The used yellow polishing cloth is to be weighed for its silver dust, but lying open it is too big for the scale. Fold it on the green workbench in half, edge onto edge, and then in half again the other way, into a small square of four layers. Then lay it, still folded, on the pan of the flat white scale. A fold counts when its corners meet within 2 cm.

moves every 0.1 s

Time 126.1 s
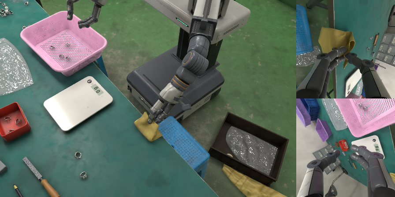C554 R438632431436569466571570509025t500479645i512520646m488520646e484600474 L502687365445570455446429455000t500505646i512495647m488494647e543643417

L477477483503500495500
L474478481503500496500
L472482479502500497500
L472487478501500498500
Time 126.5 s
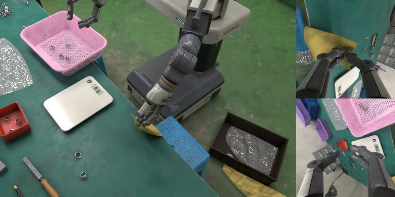C554 R438632431436569466571570509025t500479645i512520646m488520646e484600474 L493679357449575458442434452000t500505646i512495647m488494647e532634406

L474492480501500499500
L476495482
L479498484500500500500
L482500487
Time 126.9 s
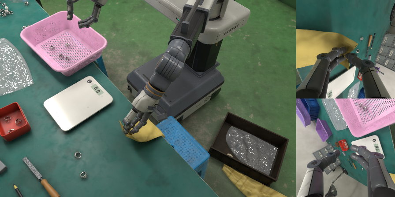C554 R438632431436569466571570509025t500479645i512520646m488520646e484600474 L483677349450577459441436452000t500505646i512495647m488494647e523632397

L490500493
L497499498
hold
hold
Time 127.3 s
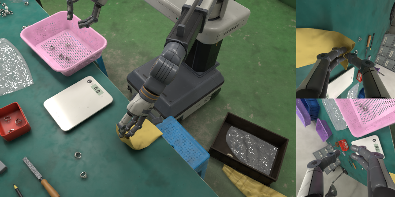C554 R438632431436569466571570509025t500479645i512520646m488520646e484600474 L480678347450576459441436452000t500505646i512495647m488494647e521633395

hold
L500506500499500501500
L500514501498500503500
L505517504497500504500
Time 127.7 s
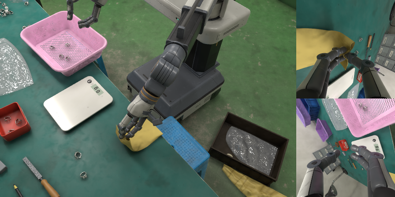C554 R438632431436569466571570509025t500479645i512520646m488520646e484600474 L480681347449575458442434452000t500505646i512495647m488494647e521636395

L510514509497500504500
L516510513497500503500
L519506516
L521503518499500501500
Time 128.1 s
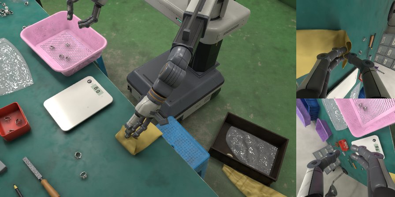C554 R438632431436569466571570509025t500479645i512520646m488520646e484600474 L485686351446571456445430455000t500504646i512495647m488494647e528642402

L522502518499500501500
L522501518499500501500
L521501518499500501500
L520501517499500501500
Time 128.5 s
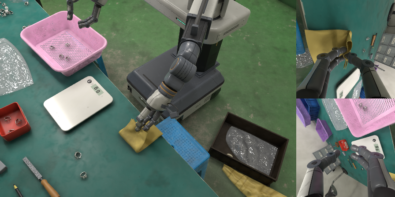C554 R438632431436569466571570509025t500479645i512520646m488520646e484600474 L494687358445570455446428456000t500504646i512495647m488494647e536643410

L519502515
L518503514499500501500
L516503513
L510501509
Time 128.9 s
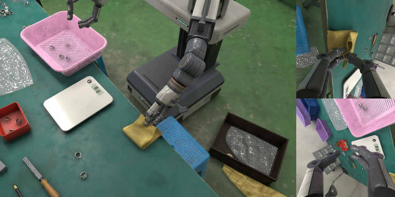C554 R438632431436569466571570509025t500479645i512520646m488520646e484600474 L501688364444568454447427457000t500504646i512495647m488494647e542645416

L504499504
hold
hold
L493500495502500498500
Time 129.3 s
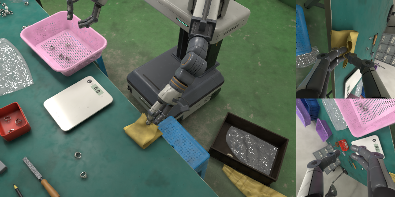C554 R438632431436569466571570509025t500479645i512520646m488520646e484600474 L502688365444569454447427457000t500504646i512495647m488494647e543645417

L487502490504500495500
L487506490504500495500
L491509494503500496500
L496510498
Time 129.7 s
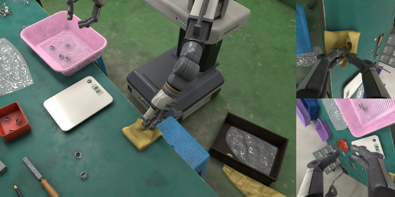C554 R438632431436569466571570509025t500479645i512520646m488520646e484600474 L497692361448574458442433453000t500504646i512495647m488494647e537645411

L498509500
L500506501
L501502501
L504500504
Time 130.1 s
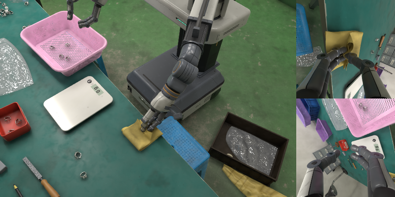C554 R438632431436569466571570509025t500479645i512520646m488520646e484600474 L497694361448574458442433453000t500505646i512495647m488495647e537647411

L509500508
L512500510
L512500510
L509496507499500501500
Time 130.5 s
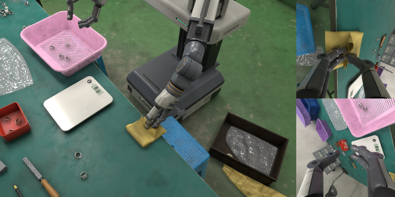C554 R438632431436569466571570509025t500479645i512520646m488520646e484600474 L501694365448574457443433453000t500505646i512495647m488495647e540647414

L506491505498500502500
L506491505497500504500
L508494508497500505500
L510498509496500505500
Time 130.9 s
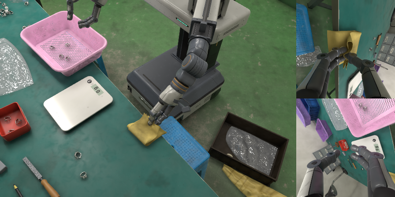C554 R438632431436569466571570509025t500479645i512520646m488520646e484600474 L504691367444570455446428456000t500504646i512495647m488495647e544647418

L510501508496500504500
hold
hold
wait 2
L499497500t500470480i500524486m500523487
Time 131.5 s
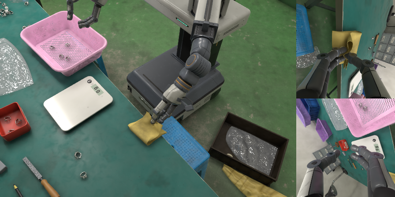C554 R438632431436569466571570509025t500479645i512520646m488520646e484600474 L506692368442567453448426458000t500504646i512495647m488494647e547649421

L499496500t500483488i500512492m500511493
L498497500501500499500t500510498i500489499m500488499
L499499500502500498500t500529500i500479500m500478500
L499499499502500497500t500531501i500470501m500474501
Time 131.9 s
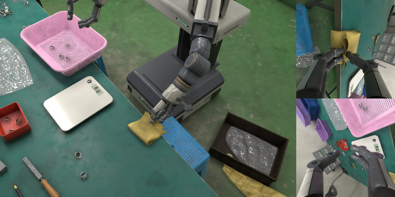C554 R438632431436569466571570509025t500479645i512520646m488520646e484600474 L505692368443568454447427457010t500513645i512487646m488486646e546648420

L499499500502500497500t500524500m500478500
L499500500502500497500t500510500i500488500m500488500
L499501501503500497500t500503500
L501502501502500497500
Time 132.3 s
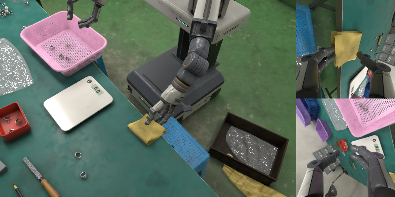C554 R438632431436569466571570509025t500479645i512520646m488520646e484600474 L505692368446572456444431455054t500537646i512465647m488466647e544647418

L503502503502500497500
L506502506
L508501508
L510501509
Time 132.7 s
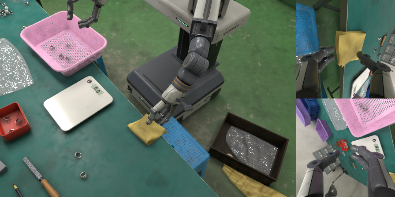C554 R438632431436569466571570509025t500479645i512520646m488520646e484600474 L507694369448574457442433453054t500537646i512465647m488465647e545647419

L510501508500500501500
L506509505497500504500
L501516501494500508500
L494516495495500507500
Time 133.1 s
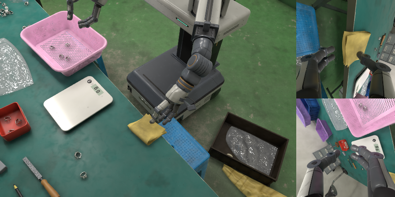C554 R438632431436569466571570509025t500479645i512520646m488520646e484600474 L509697371444570455446428456054t500537646i512465647m488465647e549652423

L488509491497500503500
L485502489
L486499490
L491498493
